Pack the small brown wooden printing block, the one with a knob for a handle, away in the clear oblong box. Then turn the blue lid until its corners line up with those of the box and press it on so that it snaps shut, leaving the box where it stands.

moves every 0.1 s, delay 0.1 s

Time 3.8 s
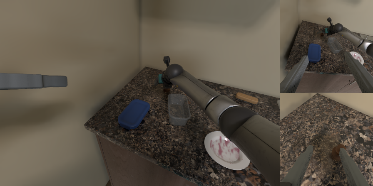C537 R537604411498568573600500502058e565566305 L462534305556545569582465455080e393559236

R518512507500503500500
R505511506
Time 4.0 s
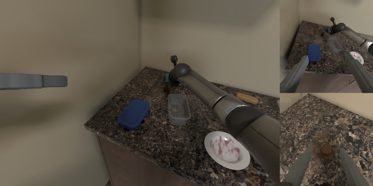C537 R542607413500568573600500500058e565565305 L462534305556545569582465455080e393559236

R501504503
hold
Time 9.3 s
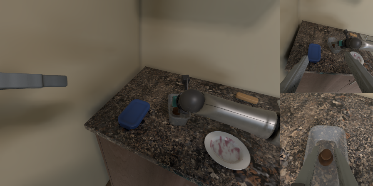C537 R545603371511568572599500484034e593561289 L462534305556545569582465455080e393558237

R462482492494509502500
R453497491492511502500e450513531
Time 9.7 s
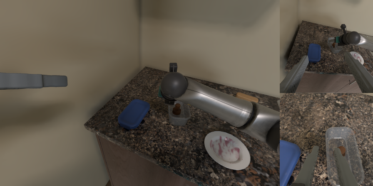C537 R528596367518575563596501471034e574564301 L462534305556545569583465455080e393558236

R451515491493512502500e450491525
R458525491493510502500e457491518
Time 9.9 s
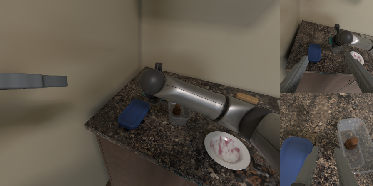C537 R517598365523579557592501462034e563562307 L462534305556545569583465455080e393558236

R472529494495507501500e471492511
R485527496497504501500e484494506
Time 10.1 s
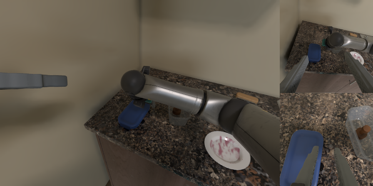C537 R509604364526581552589500455034e556560310 L462534305556545569583465455080e393558236

R494517498e495498502
R498506499
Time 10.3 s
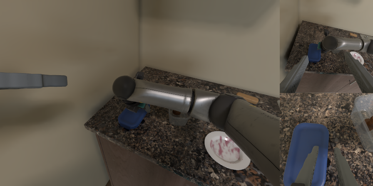C537 R507608363527582550588499453034e554560310 L462534305556545569583465455080e393558236

hold
hold
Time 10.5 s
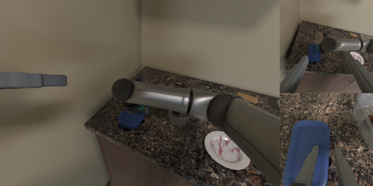C537 R506609363527582550588500453034e554560310 L462534305556545569583465455080e393558237

R502504500500499500494
R502508500e503498500
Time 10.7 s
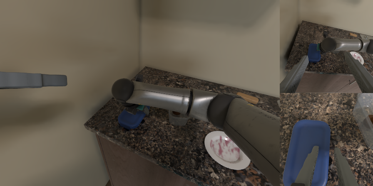C537 R506609363527582550588500453034e554560310 L462534305556545569582465455080e393558237

R502510500e501497501
R501508501e500497501
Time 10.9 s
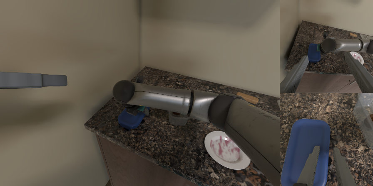C537 R507611363526582550589500454028e555560310 L462534305556545569582465455080e393558237

R500505500e500498501
hold
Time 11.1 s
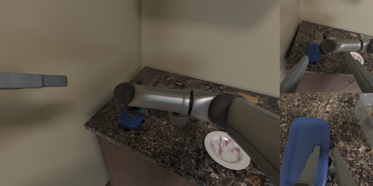C537 R507613364526582551589500454028e555559311 L462534305556545569582465455080e393559237

hold
hold
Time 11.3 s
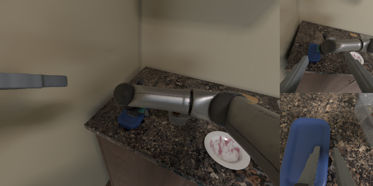C537 R507612364526582551589500454028e555559311 L462534305556545569582465455080e393558237

R500504500499500500472
hold
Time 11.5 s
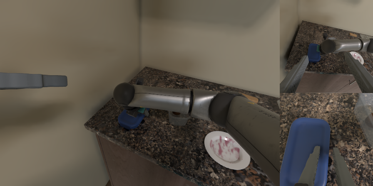C537 R507612364526582551589501454024e555558311 L462534305556545569582465455080e393558237

hold
hold
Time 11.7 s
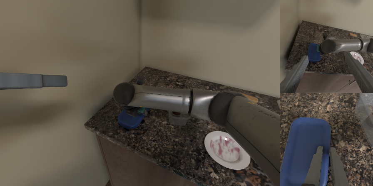C537 R507612364526582551589501454013e555558311 L462534305556545569582465455080e393558237

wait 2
R502502500
R504490501499499500500
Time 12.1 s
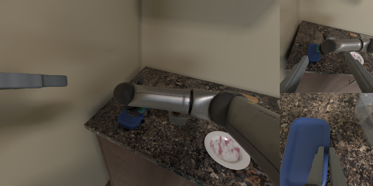C537 R506612364526582551589501454011e555558311 L462534305556545569582465455080e393558237

R507474502499498501500
R509461503500496502500
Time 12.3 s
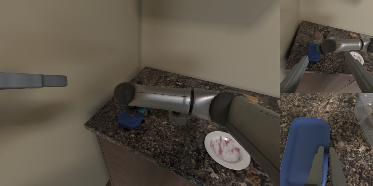C537 R508610364525582551589500455011e557556311 L462534305556545569582465455080e393558236

R515459504499494503500
R527468508498491505500
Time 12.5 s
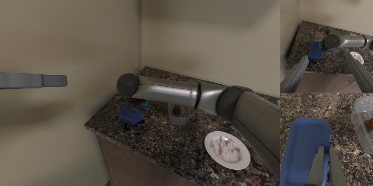C537 R509603364523583551590502457011e559554312 L462534305556545569582465455080e393558236

R540478512498487507500
R547488514498485508500
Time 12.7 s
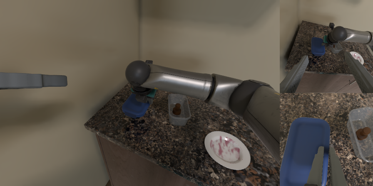C537 R517595366515585551593505465011e574549308 L462534305557545569582465455080e393558236

R548494513497485508500
R541497511498487506500
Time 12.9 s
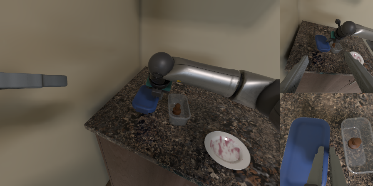C537 R524593368507586551596508473011e579547306 L462534305556545569582465455080e393558236

R531497509499491505500
R517499505499495503500
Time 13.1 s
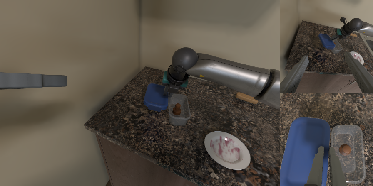C537 R534592370498587549598513482011e589545300 L462534305556545569582465455080e393558236

hold
R500500500
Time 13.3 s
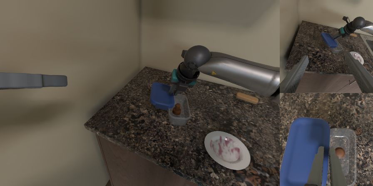C537 R538592372493588548598515487011e592544297 L462534305556545569582465455080e393558237

hold
R502500500
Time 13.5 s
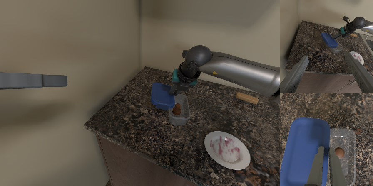C537 R538592372493588548598515487011e592544297 L462534305556545569582465455080e393558236

R513501498
R526503496
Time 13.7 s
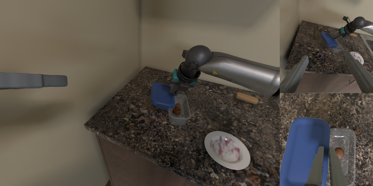C537 R539592372493587548598515486011e592544297 L462534305556545569582465455080e393558237

R534503495
R536503496
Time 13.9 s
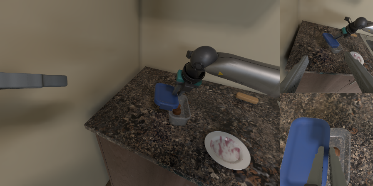C537 R544593371493588548598515486011e596542294 L462534305556545569582465455080e393558236

R532506496
R526510497
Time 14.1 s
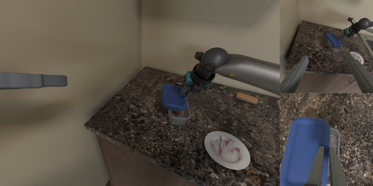C537 R552593370493588548598515486011e600541290 L462534305556545569582465455080e393558236

R515515498
R505517499
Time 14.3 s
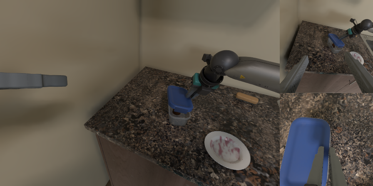C537 R558596369493588548598515486011e603540286 L462534305556545569582465455080e393558237

R500511497
R499504495502500499500
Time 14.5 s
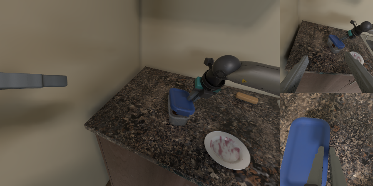C537 R559599369493588548598515486011e603540286 L462534305556545569582465455080e393558236

R500504494507501498500
R500506495511501498500
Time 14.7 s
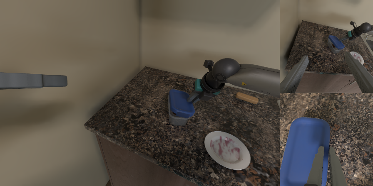C537 R559600368494587549598515487011e603540285 L462534305556545569582465455080e393558236

R496504497509501500500
R494502499503500499500
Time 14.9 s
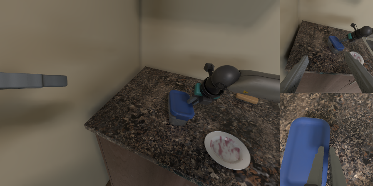C537 R559602367496583556598514487011e605540283 L462534305556545569582465455080e393558236

R494501500499499492500
R495502500498499487500
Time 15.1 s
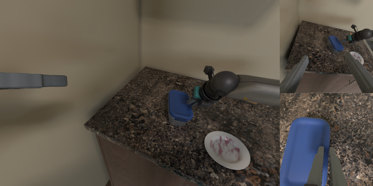C537 R557602366496581558598514487011e605540283 L462534305556545569582465455080e393558237

R497503500498500490500
R499502500
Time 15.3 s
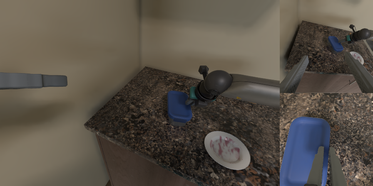C537 R556602366504582557599504488011e602542286 L462534305556545569582465455080e393558236

hold
hold
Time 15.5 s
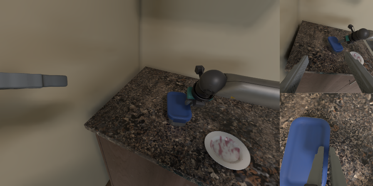C537 R556602366506582557599501487011e601543287 L462534305556545569582465455080e393558237

hold
R501502500500500500510
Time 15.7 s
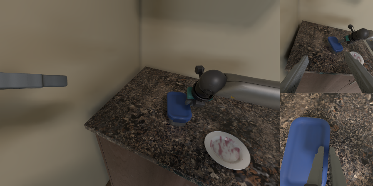C537 R556602366506582557599501487011e601543287 L462534305556545569582465455080e393558237

hold
R500501500
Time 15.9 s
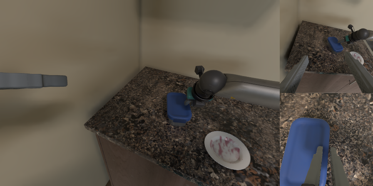C537 R556602366507582557599501487020e601543287 L462534305556545569582465455080e393558237

hold
R499499500
R499494500
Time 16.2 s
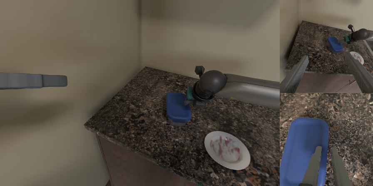C537 R556602366506582557599501487021e601543287 L462534305556545569582465455080e393558236

R495492501499500500500e497496505
R488495502497500500500
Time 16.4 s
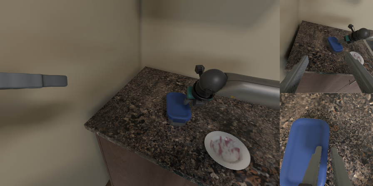C537 R555601366506582556599501487021e601542288 L462534305556545569582465455080e393558237

R481499503495500500500
R477500504493500500500
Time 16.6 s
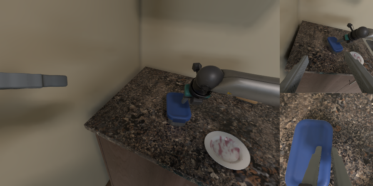C537 R553600367506584554599501487021e600543289 L462534305556545569582465455080e393558237

R480501504494500500500
R487506502
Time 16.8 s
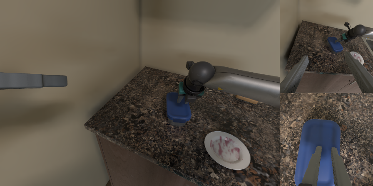C537 R548600368506586550599500487021e596544293 L462534305556545569583465455080e393558236

R495507501499500500500
hold
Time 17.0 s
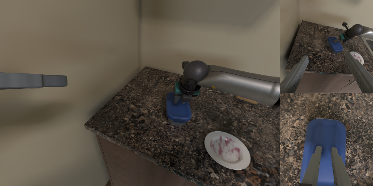C537 R546602368506587548599500487021e593546296 L462534305556545569582465455080e393558236

R500501500
hold
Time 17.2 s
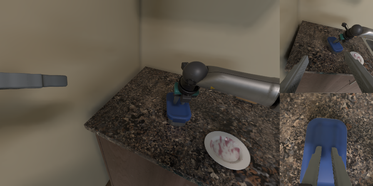C537 R545602368506587548599500487021e593546296 L462534305556545569582465455080e393558236

hold
R500506500
R500512500
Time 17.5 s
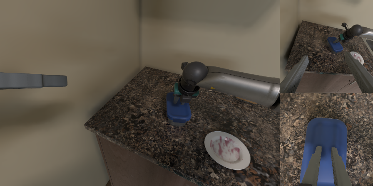C537 R545602368506587548599500487021e593546296 L462534305556545569582465455080e393558236

R500516500
R500519500
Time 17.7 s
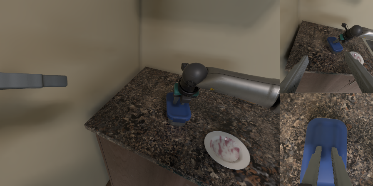C537 R546603369506586550599500487021e593547296 L462534305556545569582465455080e393558237

R500520500
R500521500
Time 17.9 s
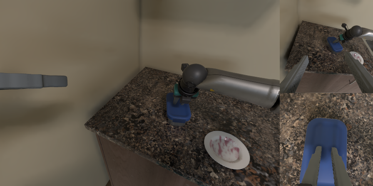C537 R546603369507586550599500487021e593547296 L462534305556545569582465455080e393559237

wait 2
R500516500
R500511500
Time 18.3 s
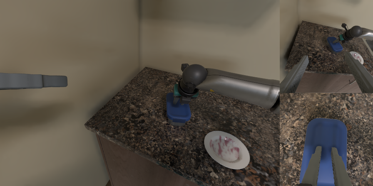C537 R546603369507586551599500487021e593547296 L462534305556545569582465455080e393559237

R500507500
R500503500
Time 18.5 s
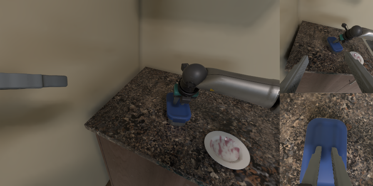C537 R546603369507586550599500487021e593547296 L462534305556545569582465455080e393558237

R500502500
hold
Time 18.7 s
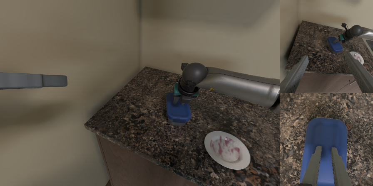C537 R546603368507587549599500487021e593546296 L462534305556545569582465455080e393558237

hold
R500496500
R500488499499500500540
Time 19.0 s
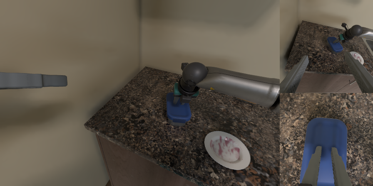C537 R546603369507587549599500487021e593546296 L462534305556545569582465455080e393558237

R499477497500500500540
R499470494500500500540
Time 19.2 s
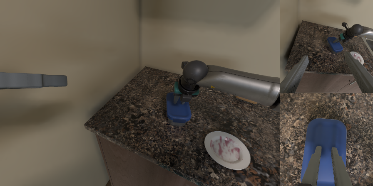C537 R546601368507588548599500487026e593546296 L462534305556545569582465455080e393558236

R499467487500500500540
R498466483500500500536
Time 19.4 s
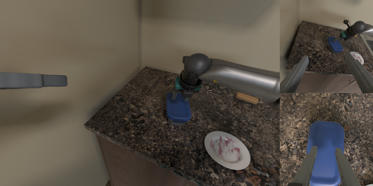C537 R545593366507587548599500487048e595542295 L462534305556545569582465455080e393558237

R498471483
R498478487
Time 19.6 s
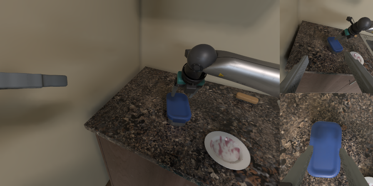C537 R545587363507587548599500487062e595541295 L462534305556545569582465455080e393558236

R500488493
R500496498
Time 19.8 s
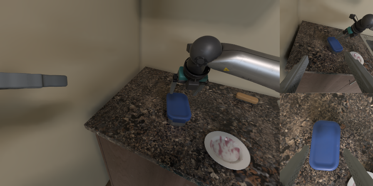C537 R544582360506587548599500487080e596540294 L462534305556545569582465455080e393558237

hold
hold
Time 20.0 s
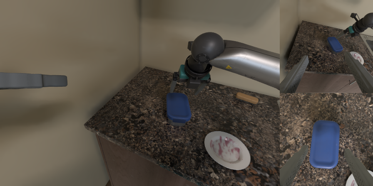C537 R544581360507587548599500487080e596539294 L462534305556545569582465455080e393558236

hold
hold
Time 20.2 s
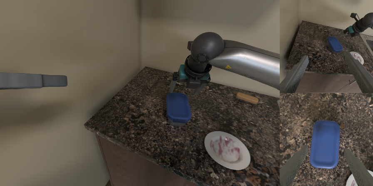C537 R544581360507587548599500487080e596539294 L462534305556545569582465455080e393558236

hold
hold
